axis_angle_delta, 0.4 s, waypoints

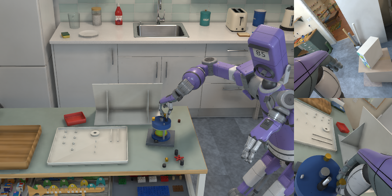R 478 -354 145, 0 0 -100, 77 -64 0, 10, tips 15 34 124, 24 58 125, 5 59 125, -10 44 55. L 362 385 397, 0 0 -100, -94 -34 0, 96, tips 15 12 123, 21 -106 124, 4 -106 125, -13 -107 122. Base. Camera 1018 1305 1169, -22 -86 -47, -97 24 2

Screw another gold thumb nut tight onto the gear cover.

right position: 0.6 1.1 0.0; rotation: 0.36 0.58 0.73 0.2; gripper: 1.6; thumb: 0.0 -0.4 0.0; index: 0.0 0.4 0.0; middle: 0.0 0.5 0.0; ring: 0.0 0.0 0.0
left position: 0.0 0.0 0.0
base: 0.0 0.0 0.0
